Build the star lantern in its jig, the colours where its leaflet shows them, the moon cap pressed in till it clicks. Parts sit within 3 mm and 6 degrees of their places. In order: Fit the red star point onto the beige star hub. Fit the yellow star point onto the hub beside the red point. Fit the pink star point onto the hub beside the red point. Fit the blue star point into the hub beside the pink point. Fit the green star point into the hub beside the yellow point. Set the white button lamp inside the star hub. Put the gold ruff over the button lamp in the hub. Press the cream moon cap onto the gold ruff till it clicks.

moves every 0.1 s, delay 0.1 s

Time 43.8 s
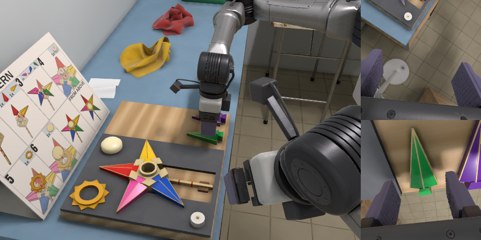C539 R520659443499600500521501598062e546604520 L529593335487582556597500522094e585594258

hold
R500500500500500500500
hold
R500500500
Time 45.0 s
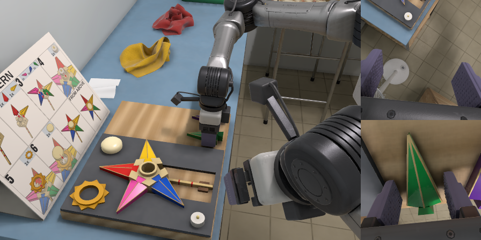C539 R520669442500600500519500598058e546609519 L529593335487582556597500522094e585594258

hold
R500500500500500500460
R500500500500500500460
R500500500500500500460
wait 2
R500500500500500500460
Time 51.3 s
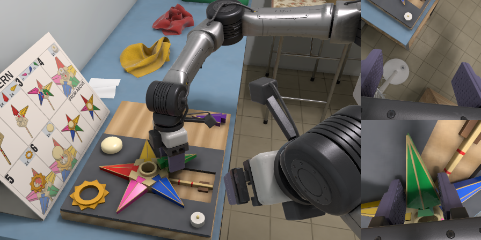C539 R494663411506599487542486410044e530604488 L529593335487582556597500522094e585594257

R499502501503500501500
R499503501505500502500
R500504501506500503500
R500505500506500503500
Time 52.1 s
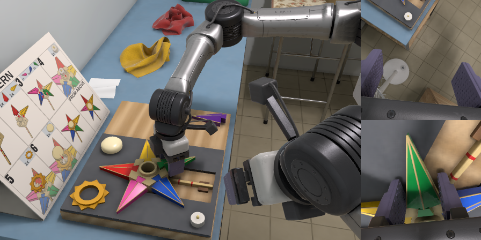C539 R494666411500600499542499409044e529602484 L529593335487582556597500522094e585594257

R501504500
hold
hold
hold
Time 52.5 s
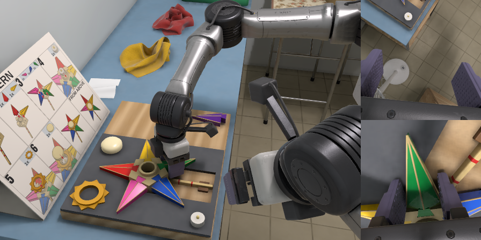C539 R494667411500600499542499409044e529603484 L529593335487582556597500522094e585594257

hold
hold
hold
R501501499
hold
hold
hold
R500500500500500500511
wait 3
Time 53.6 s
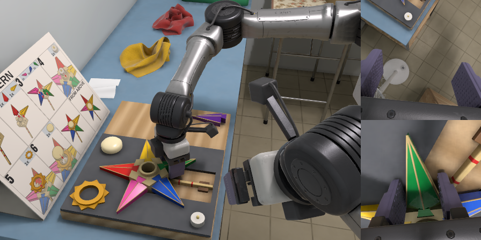C539 R494667411500600499542499409045e529603483 L529593335487582556597500522094e585594257

hold
hold
R500497500
R500490500
R500480500500501500495
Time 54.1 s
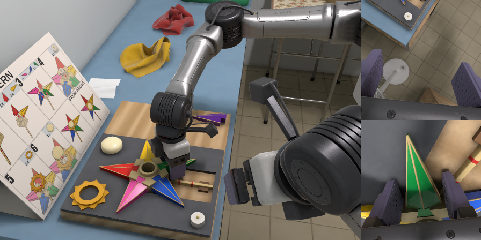C539 R495666411500600499542499409055e529602484 L529593335487582556597500522094e585594257

R500469499501502500500
R502465497501507498500
R504470493501516496500
R506481489501524494500
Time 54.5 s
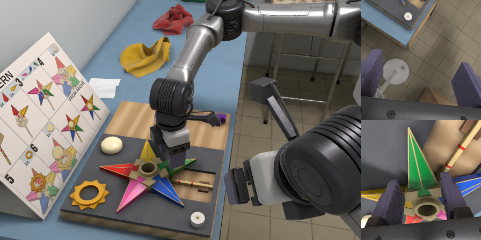C539 R495656411501600500538500408050e529597484 L529593335487582556597500522094e585594257

R508492486502531493500
R508498485501535492500
R509500484500536492500e498501490
R509500483498536492500
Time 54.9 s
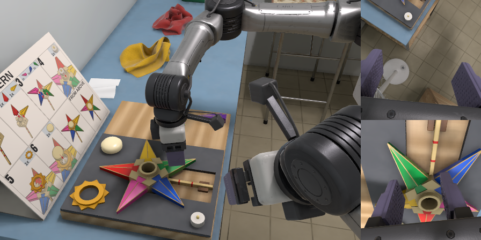C539 R498651405510599499498500400050e528596479 L529593335487582556597500522094e585594257

R508500483497536492500
R508499482496536492500
R508500482496536493500
R507500482495536494500
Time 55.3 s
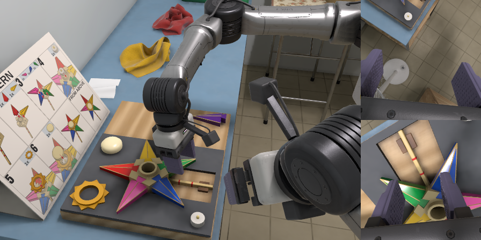C539 R502651397519597486443500418050e527598477 L529593335487582556597500522094e585595258

R507500483494536494500
R506499482493536495500
R506499482492537496500
R505500482492537497500
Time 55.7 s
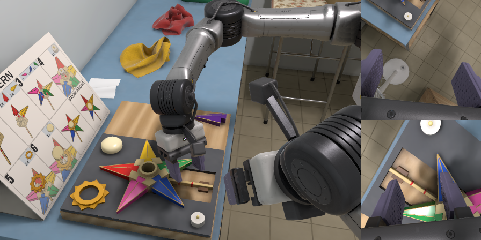C539 R504651391516594471413500451050e528600479 L529593335487582556597500522094e585595258

R505500483492536498500
R504500483492536499500
R504499484492536501500
R504499484492536502500
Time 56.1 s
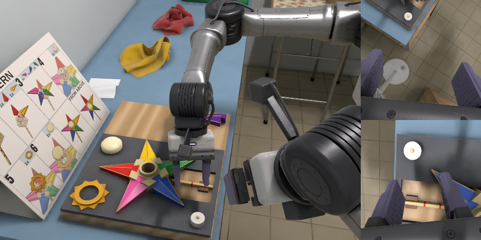C539 R506650384500590456400500501050e528601482 L529593335487582556597500522094e585595258

R504499484491536502500
R503499484492537503500
R503499485493537504500
R503500486493535505500
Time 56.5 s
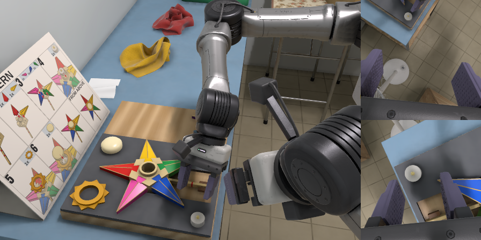C539 R508650377473584453413500550050e528601480 L529593335487582556597500522094e585595258

R503504488494532505500
R502506491496525504500
R501506495498515503500
R500504498499507502500e500502492
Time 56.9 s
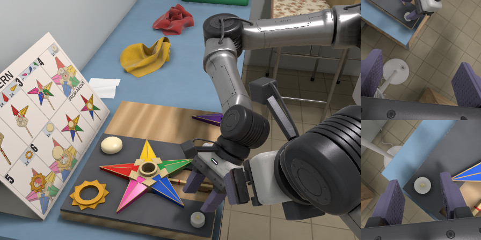C539 R509651372449578464443500582050e527608470 L529593335487582556597500522094e585595258

R500502500500503501500
hold
hold
hold
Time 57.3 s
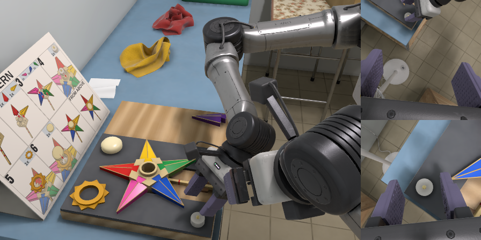C539 R509652372445577467449500586050e527608468 L529593335487582556597500522094e585594258

R497500499500500500493
R494502497
R493510496
R494518496
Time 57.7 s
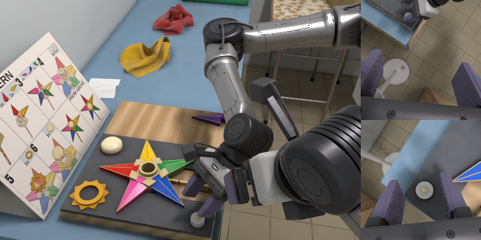C539 R507653371445577467449500586050e527608467 L529593335487582556597500522094e585594258

R497522498
R500520499500499500500
R500514500
R500508500
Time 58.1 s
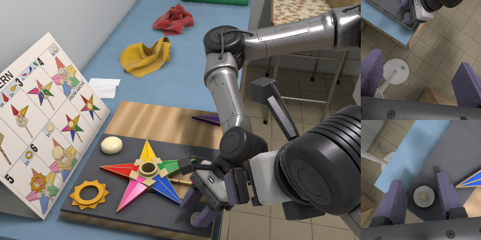C539 R506662370446577467448500586043e528614466 L529593335487582556597500522094e585594258

hold
hold
R500500500500500500460
R500500500500500500460
R500500500500500500460
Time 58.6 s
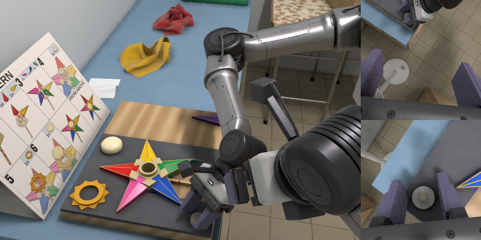C539 R506663370446577467448500586042e529615466 L529593335487582556597500522094e585594258

hold
R500500500500500500467
hold
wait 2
R500492500
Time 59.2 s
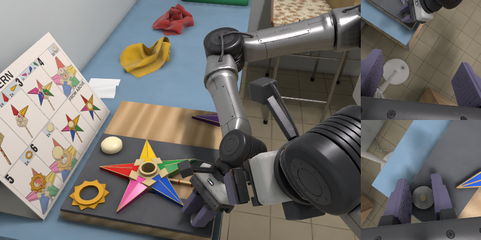C539 R506663370446577467448500586029e529615466 L529593335487582556597500522094e585594258

R500483500
R498473502e496479502
R495470505e497479505
R486478516e499485515
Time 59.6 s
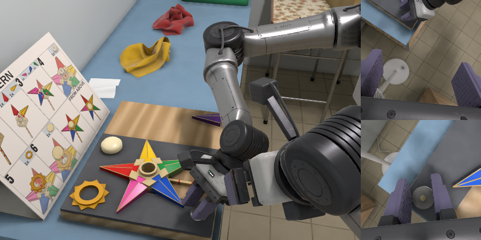C539 R506655370445577467448500586029e528611467 L529593335487582556597500522094e585594258

R477491527e501491526
R467499537
R462499543
R459500545
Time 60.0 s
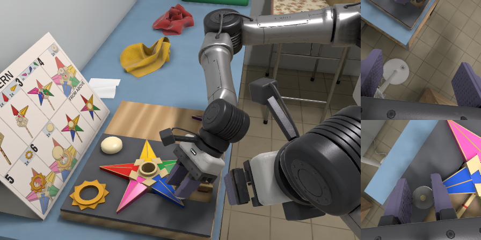C539 R495651382446577467448500585029e528606476 L529593335487582556597500522094e585594258

R460500544
R466500539e507494527
R473500531e505492519
R483502519e503498510
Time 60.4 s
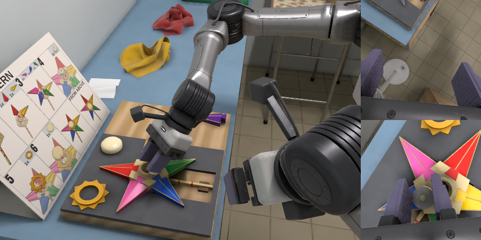C539 R480651399446577467448500585029e531604490 L529593335487582556597500522094e585594258

R492504508e502502505
R499504502
R500504501
hold
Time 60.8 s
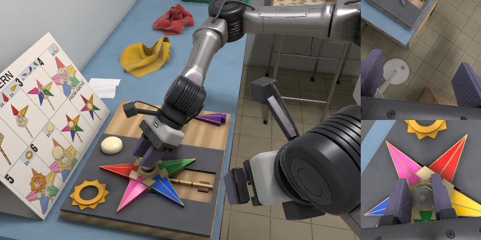C539 R477652403446577467448500585029e532604493 L529593335487582556597500522094e585594257

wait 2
R500500499
R500501499
R500503500
R500504500
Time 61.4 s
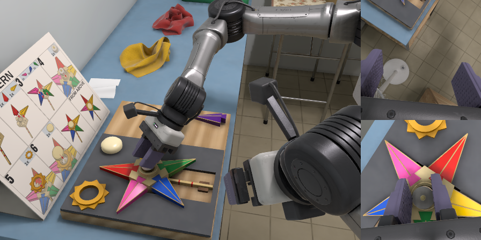C539 R477653403446577467448500586029e532604493 L529593335487582556597500522094e585594257

R500504500
R501504500
R501505500
R500505500
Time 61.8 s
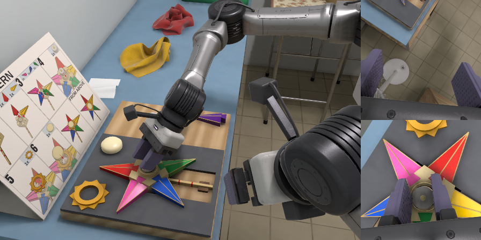C539 R477654403445577467448500586029e532605493 L529593335487582556597500522094e585594257

R500504500
R500503500
R500503500
hold
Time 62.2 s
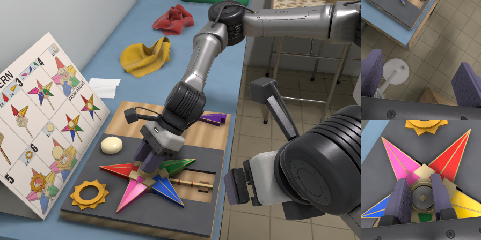C539 R477656403446577467448500586029e532607493 L529593335487582556597500522094e585594257

hold
hold
R500500500500500500511
hold
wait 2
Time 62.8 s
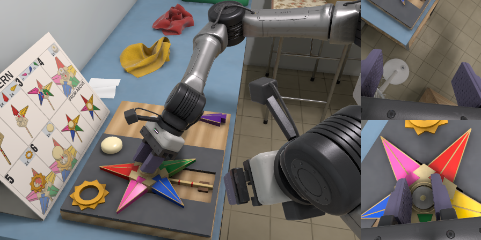C539 R477656403446577467448500586036e532607493 L529593335487582556597500522094e585594257

hold
hold
R500496500
R500491500
R499488500500500500540
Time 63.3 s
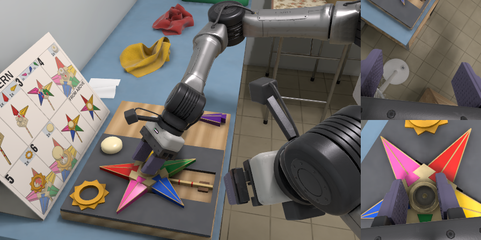C539 R477656403446577467448500586040e532607493 L529593335487582556597500522094e585594257

R497490499500501500540
R488493495500504500540
R475497490500509501540
R462499484499515502537e490502463
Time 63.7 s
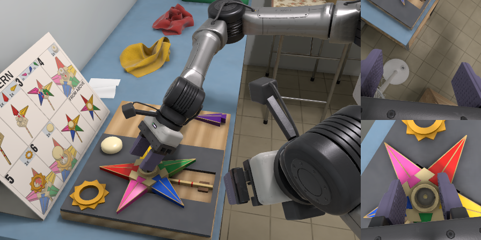C539 R475652402445577468450500587048e531605492 L529593335487582556597500522094e585594257

R452500480499519502500e489502450
R448500479500520502500e491502442
R451501480500520502500e495504439
R463501484500516502500e498504447
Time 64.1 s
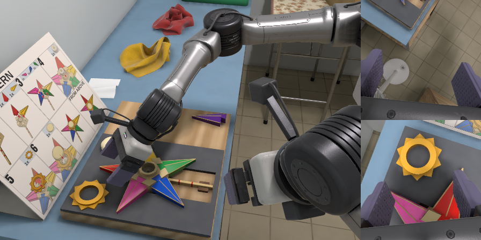C539 R457652395437576482472500596084e527606473 L529593335487582556597500522094e585594258

R477501490500510502500e501501466
R489501497
R496501500500502501500
hold
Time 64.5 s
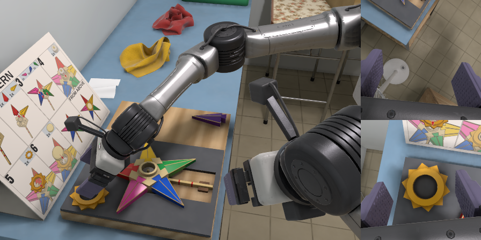C539 R446652390434574492488500599085e527606457 L529593335487582556597500522094e585594258

hold
hold
R496501500500500500494
R493504499
